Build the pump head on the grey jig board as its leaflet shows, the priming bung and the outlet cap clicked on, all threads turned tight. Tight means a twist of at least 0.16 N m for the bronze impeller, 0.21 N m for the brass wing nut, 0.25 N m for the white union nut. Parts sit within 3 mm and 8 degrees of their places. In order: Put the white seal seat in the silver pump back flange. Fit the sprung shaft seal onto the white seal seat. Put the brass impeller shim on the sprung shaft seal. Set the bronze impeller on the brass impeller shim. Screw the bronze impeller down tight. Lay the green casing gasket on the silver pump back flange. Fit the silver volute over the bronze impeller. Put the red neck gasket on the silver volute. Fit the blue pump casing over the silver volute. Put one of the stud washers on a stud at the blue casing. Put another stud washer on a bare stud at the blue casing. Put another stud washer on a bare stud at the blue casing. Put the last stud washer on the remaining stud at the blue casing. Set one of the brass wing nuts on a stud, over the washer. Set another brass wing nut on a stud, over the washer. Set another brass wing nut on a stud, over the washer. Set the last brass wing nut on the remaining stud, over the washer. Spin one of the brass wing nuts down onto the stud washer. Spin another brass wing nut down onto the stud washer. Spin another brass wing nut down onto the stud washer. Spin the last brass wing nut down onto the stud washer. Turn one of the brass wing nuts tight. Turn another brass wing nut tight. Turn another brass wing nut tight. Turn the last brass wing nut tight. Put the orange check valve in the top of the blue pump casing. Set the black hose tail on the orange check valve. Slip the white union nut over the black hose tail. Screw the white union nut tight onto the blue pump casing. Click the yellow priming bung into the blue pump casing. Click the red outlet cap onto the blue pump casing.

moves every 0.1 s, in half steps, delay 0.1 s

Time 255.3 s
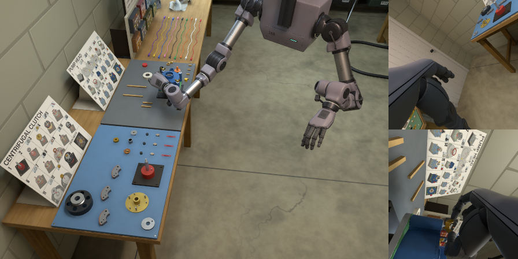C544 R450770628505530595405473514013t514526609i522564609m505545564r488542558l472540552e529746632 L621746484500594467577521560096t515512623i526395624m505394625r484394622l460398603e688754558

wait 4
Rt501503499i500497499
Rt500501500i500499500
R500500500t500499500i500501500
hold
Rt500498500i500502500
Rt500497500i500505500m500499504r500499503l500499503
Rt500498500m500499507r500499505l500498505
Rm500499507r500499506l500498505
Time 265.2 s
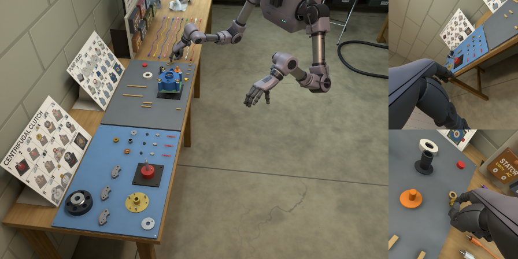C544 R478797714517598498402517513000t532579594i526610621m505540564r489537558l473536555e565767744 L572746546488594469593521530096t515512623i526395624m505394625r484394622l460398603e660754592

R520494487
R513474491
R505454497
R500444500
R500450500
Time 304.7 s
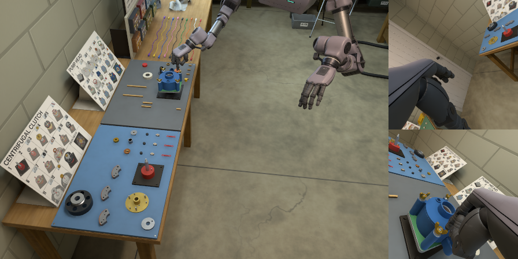C544 R475770652476596484419471449000t521544581i520547624m505543574r489540566l473538560e556709733 L611700493500594467577521560096t515512623i526395624m505394625r484394622l460398603e677708567

R535504507i500498499
R538502487i500498499
R525502467i500499500
R509502451i500500501
R492492465i500499500
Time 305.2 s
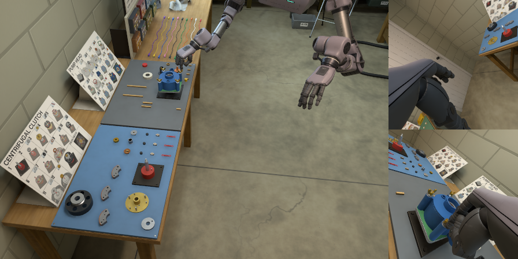C544 R482771651475596485419471449000t521544581i520547624m505543574r489540566l473538560e563711731 L611701493500594467577521560096t515512623i526395624m505394625r484394622l460398603e677708567

R487478493
R482478514
R469486523i500502501
R469504523i500503501
R479522517
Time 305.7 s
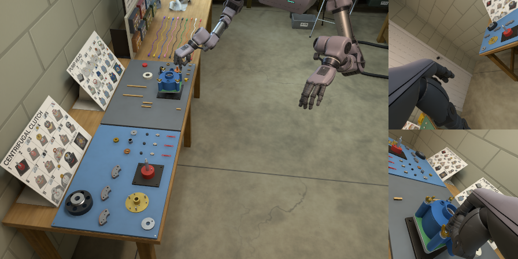C544 R477767650475596484419471449000t521544581i520546624m505543574r489540566l473538560e557709733 L611700493500594467577521560096t515512623i526395624m505394625r484394622l460398603e678708567

R502522515
R523510514
R536502505
R540502488i500501500
R525502467i500499500
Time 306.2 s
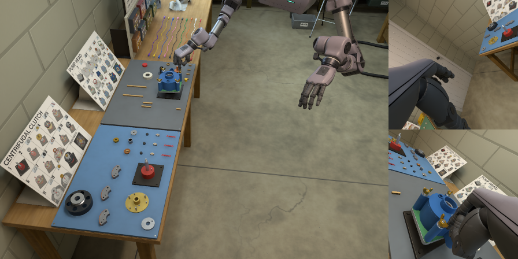C544 R479771654475596485419471449000t521544581i520548625m505543574r489540566l473538560e559709734 L611700493500594467577521560096t515512623i526395624m505394625r484394622l460398603e677708567

R501502457i500501501
R490492468i500502501
R489478493i500504501
R482476514
R469486523i500506502
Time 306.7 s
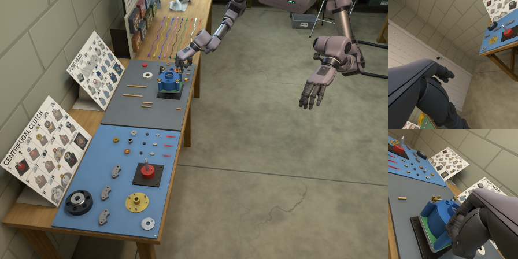C544 R481769647475596484419471449000t521544581i520544623m505543574r489540566l473538560e563713728 L611700493500594467577521560096t515512623i526395624m505394625r484394622l460398603e677708567

R469504523i501506503
R479522517i500502501
R500522515i500498499
R523510516
R536502505
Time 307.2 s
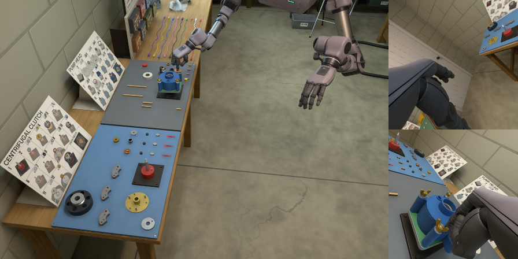C544 R476771653475596484419471449000t521544581i520547625m505543574r489540566l473538560e557709734 L611700493500594467577521560096t515512623i526395624m505394625r484394622l460398603e677708567

R540502488i500501500
R525502467
R503500457i500502501
R490492468i500502501
R489478493
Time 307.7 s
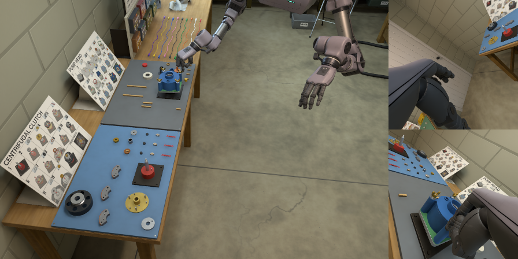C544 R482771648475596485419471449000t521543581i520544623m505543574r489540566l473538560e564713728 L611700493500594467577521560096t515512623i526395624m505394625r484394622l460398603e677708567

R482476514i500504502
R470488521i500505502
R470504521
R479520519i500502501
R502522517i500499500
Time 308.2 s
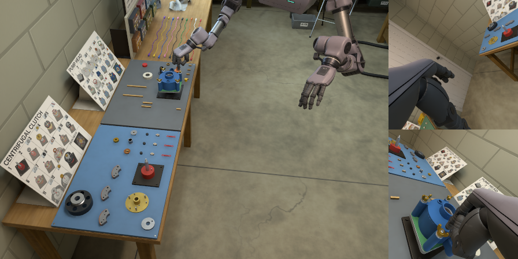C544 R476768651475596484419471449000t521544581i520548625m505543574r489540566l473538560e557710732 L611700493500594467577521560096t515512623i526395624m505394625r484394622l460398603e678708567

R525510515
R536504505
R536502487
R525500467i500498499
R503500455i500499500
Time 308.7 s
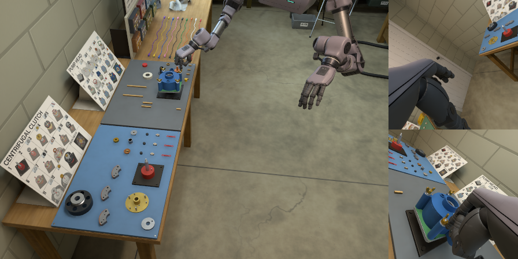C544 R481771653475596485419471449000t521544581i520548625m505543574r489540566l473538560e562709733 L611701493500594467577521560096t515512623i526395624m505394625r484394622l460398603e677708567

R490492468i500501500
R488478491i500502501
R482476512i501506503
R470486521i501507503
R467504523
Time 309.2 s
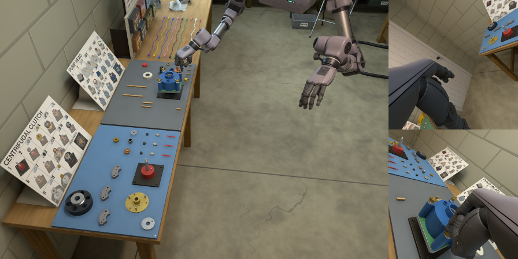C544 R480768648475596484419471449000t521544581i520542623m505543574r489540566l473538560e561712730 L611700493500594467577521560096t515512623i526395624m505394625r484394622l460398603e678708567

R477520519
R495522513i500501500
R510510511i500499500
R514502510
hold
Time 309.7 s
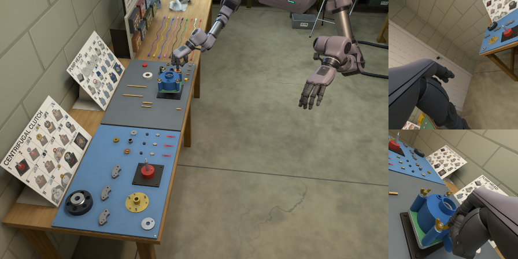C544 R476771653475596484419471449000t521544581i521550626m505543574r489540566l473538560e557709734 L611700493500594467577521560096t515512623i526395624m505394625r484394622l460398603e677708567

Ri500496499
hold
Ri500495498
R501500502i499493498
R500498502i499493498
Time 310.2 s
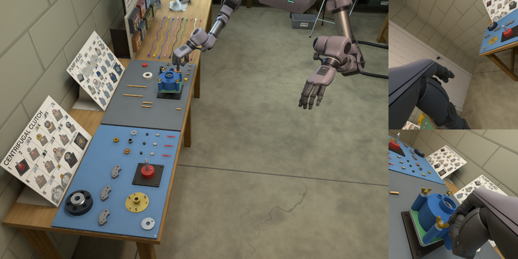C544 R476771653475596484419471449000t521544581i521551626m505543574r489540566l473538560e557709734 L611700493500594467577521560096t515512623i526395624m505394625r484394622l460398603e677708567

R495490503i499494498
R487480503i499493497
R467474508
R443474514i500501500
R425482520
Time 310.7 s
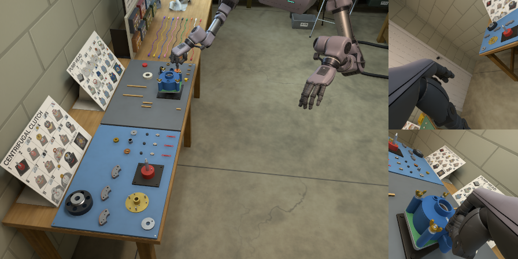C544 R471767655476596484419471449000t521544581i520542622m505543574r489540566l473538560e547704737 L611700493500594467577521560096t515512623i526395624m505394625r484394622l460398603e678708567

R422494521i500504502
R438508517
R462520511
R484526504
R496520499
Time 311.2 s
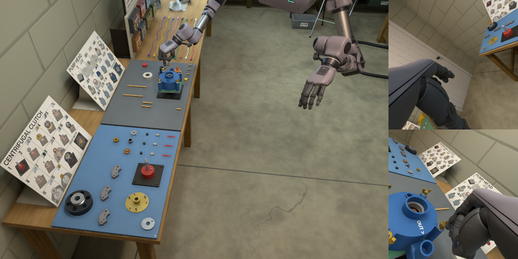C544 R456768659476596484419471449000t521544581i520547625m505543574r489540566l473538560e538702736 L611700493500594467577521560096t515512623i526395624m505394625r484394622l460398603e677708567

R506510493
R517504484
R513502472
R497500462
R489490470i500502501
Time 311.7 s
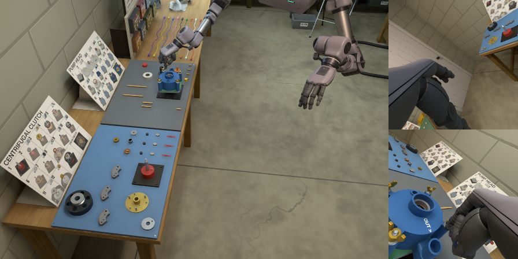C544 R457770655475596484419471449000t521544581i520545624m505543574r489540566l473538560e542708730 L611701493500594467577521560096t515512623i526395624m505394625r484394622l460398603e677708567

R489478493i500504501
R482476514
R469486523
R469504523
R479522519i500503501
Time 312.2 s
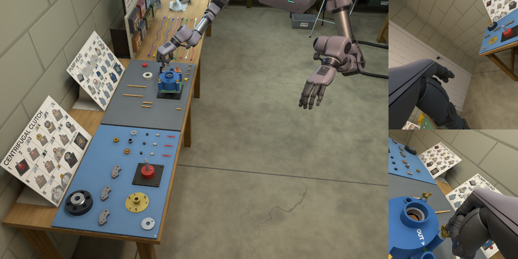C544 R452767656475596484419471449000t521543581i520545624m505543574r489540566l473538560e536704733 L611700493500594467577521560096t515512623i526395624m505394625r484394622l460398603e677708567

R500524516i500502501
R525512517
R538502506
R538502487
R525502467i500497499
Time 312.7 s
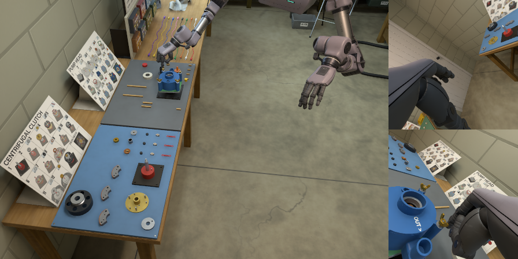C544 R454770659475596485419471449000t521544581i521550625m505543574r489540566l473538560e538703734 L611700493500594467577521560096t515512623i526395624m505394625r484394622l460398603e677708567

R506502454i500498499
R492492467
R489478493i500502501
R482476514i500505502
R470486521
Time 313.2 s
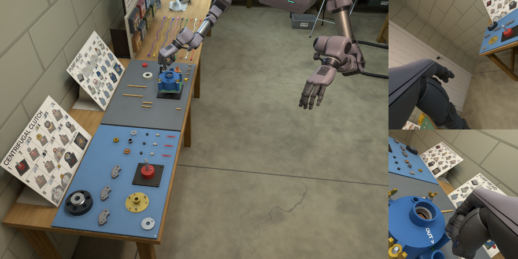C544 R456768653475596484419471449000t521544581i520543623m505543574r489540566l473538560e540707731 L611700493500594467577521560096t515512623i526395624m505394625r484394622l460398603e677708567

R471496517
R485500509
Ri500502501
hold
hold
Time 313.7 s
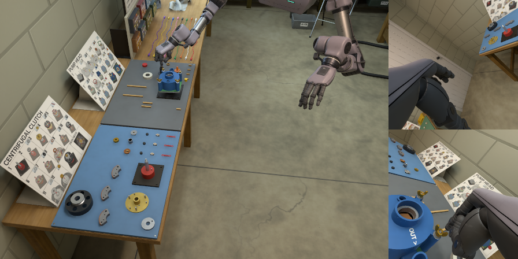C544 R451767656475596484419471449000t521543581i520545624m505543574r489540566l473538560e536704733 L611700493500594467577521560096t515512623i526395624m505394625r484394622l460398603e677708567

hold
hold
R501500502
hold
hold
hold
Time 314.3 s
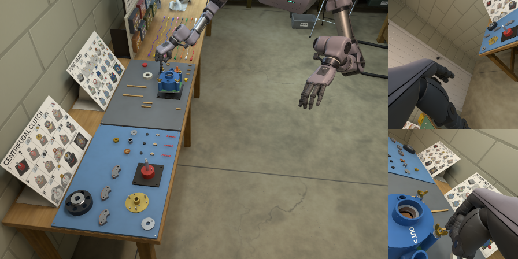C544 R452767657475596484419471449000t521544581i520547624m505543574r489540566l473538560e536703733 L611700493500594467577521560096t515512623i526395624m505394625r484394622l460398603e677708567

R494514507
R493526513
R511520515
R530506512
R539502500
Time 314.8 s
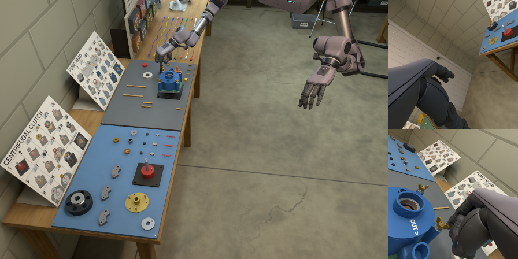C544 R452770659475596484419471449000t521544581i521549625m505543574r489540566l473538560e537704733 L611700493500594467577521560096t515512623i526395624m505394625r484394622l460398603e677708567

R535502478
R516500461i500496499
R496498458
R488486476
R487476501i500502501
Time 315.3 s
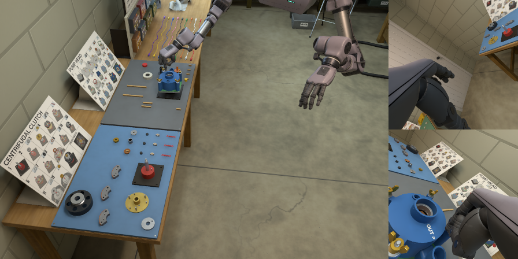C544 R457770653475596484419471449000t521544581i520543623m505543574r489540566l473538560e542708730 L611700493500594467577521560096t515512623i526395624m505394625r484394622l460398603e677708567

R479480519i500504502
R467494525
R472512522i500504502
R486522515
R511518515
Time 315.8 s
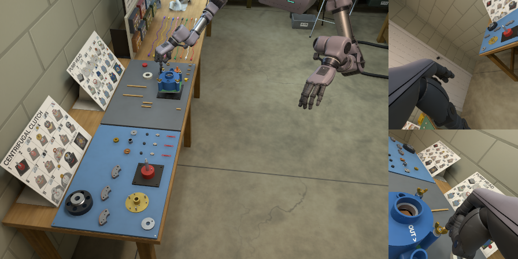C544 R451769658475596484419471449000t521544581i520547624m505543574r489540566l473538560e536704733 L611700493500594467577521560096t515512623i526395624m505394625r484394622l460398603e677708567

R531506514
R539502500
R535502478i500498499
R517502459i500497499
R497500456i500497499
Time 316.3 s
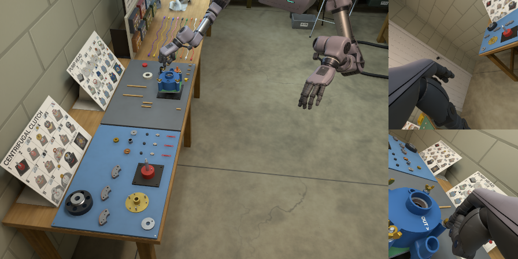C544 R457770657475596485419471449000t521544581i520548624m505543574r489540566l473538560e540705734 L611701493500594467577521560096t515512623i526395624m505394625r484394622l460398603e677708567

R489486477i500498499
R487476501i500498499
R479480519
R469494523i500501501
R474512520
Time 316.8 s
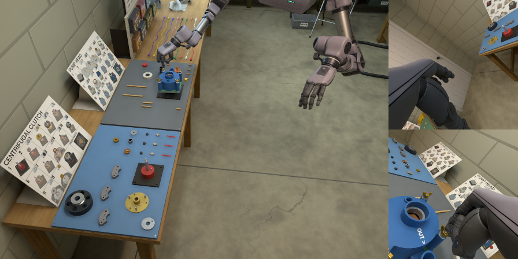C544 R453767655475596484419471449000t521544581i520543623m505543574r489540566l473538560e538705732 L611700493500594467577521560096t515512623i526395624m505394625r484394622l460398603e678708567

R485524517i500503501
R510520517i500502501
R531506514i500502501
R539502500i500502501
R535502478i500499500
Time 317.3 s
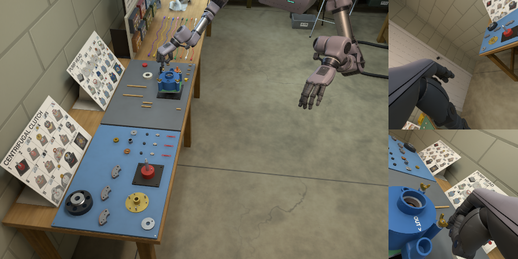C544 R454770660475596485419471449000t521544581i521550626m505543574r489540566l473538560e538703734 L611700493500594467577521560096t515512623i526395624m505394625r484394622l460398603e677708567

R517502459i500497499
R497500456i500497499
R489486477
R487476501i500503501
R477480519
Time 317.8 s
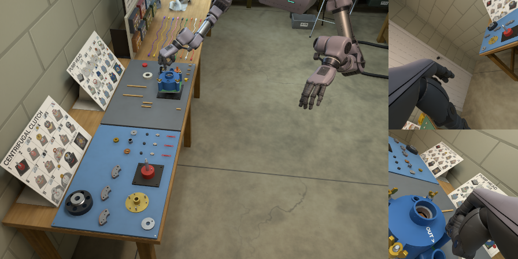C544 R456768653475596484419471449000t521544581i520544623m505543574r489540566l473538560e540707731 L611700493500594467577521560096t515512623i526395624m505394625r484394622l460398603e677708567

R467492523
R470510521
R485524517
R513518516
R531506514i500502501
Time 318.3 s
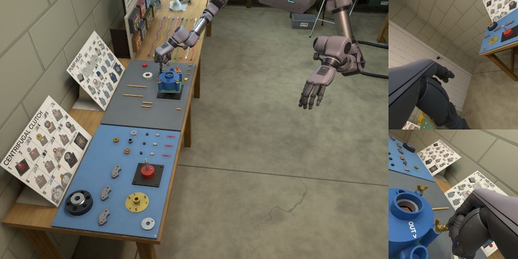C544 R451770658475596484419471449000t521543581i520546624m505543574r489540566l473538560e536704732 L611700493500594467577521560096t515512623i526395624m505394625r484394622l460398603e677708567

R539504500i500502501
R535502478i500499500
R516500461
R496498458
R488486476
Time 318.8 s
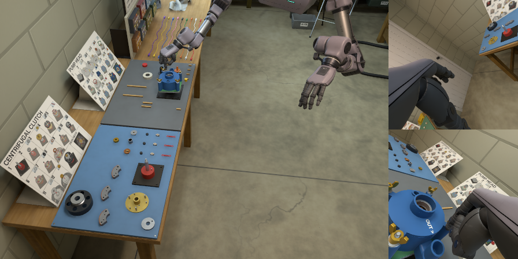C544 R457771655475596484419471449000t521544581i520545624m505543574r489540566l473538560e542707732 L611700493500594467577521560096t515512623i526395624m505394625r484394622l460398603e677708567

R487476503i500502501
R479480519i500503501
R467492523i500504501
R472512520
R485524517i500502501
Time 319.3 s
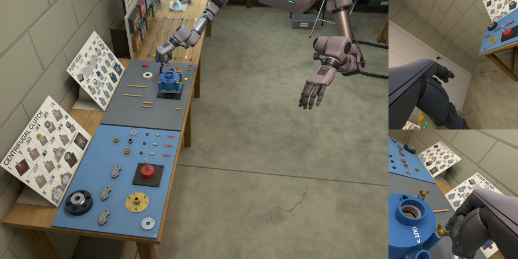C544 R451768657475596484419471449000t521544581i520546624m505543574r489540566l473538560e536704732 L611700493500594467577521560096t515512623i526395624m505394625r484394622l460398603e677708567

R513518516
R532506512
R537502499
R535502478i500496499
R516502461
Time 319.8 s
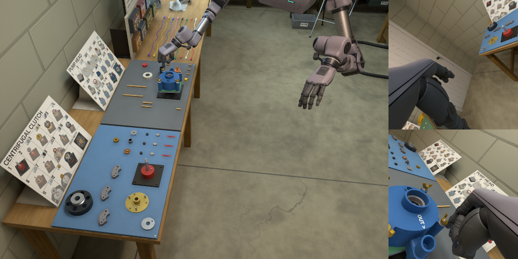C544 R456771659475596485419471449000t521544581i521549625m505543574r489540566l473538560e539704734 L611701493500594467577521560096t515512623i526395624m505394625r484394622l460398603e677708567

R499498456i500497499
R489486477
R487476501
R477480519i500504502
R467492523i500504502
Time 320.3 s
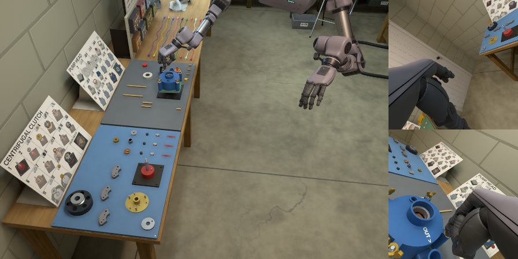C544 R455768654475596484419471449000t521544581i520544623m505543574r489540566l473538560e540707731 L611700493500594467577521560096t515512623i526395624m505394625r484394622l460398603e677708567

R472512520
R485524517
R511518515
R531506514
R537502499
